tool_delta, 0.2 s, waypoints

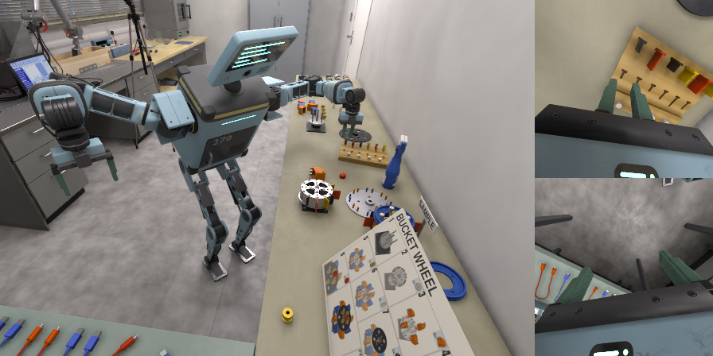R -482 469 630, 0 100 0, 77 0 64, 110. L 436 609 1297, 1 100 -1, 100 -1 -7, 24. Base. Camera 708, 2 57 82, 100 -3 0

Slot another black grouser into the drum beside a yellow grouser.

R500500500500500500500 L542512517500500524500 B500500500
